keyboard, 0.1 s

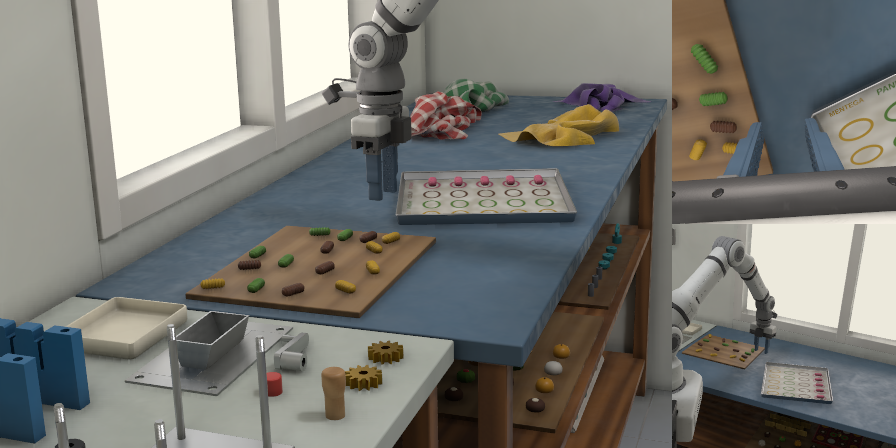R 54 420 1585, 0 100 1, 48 0 88, 40. Base. Camera 490, -1 29 96, 100 5 0

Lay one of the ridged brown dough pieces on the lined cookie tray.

> a7 f3 s18 e2
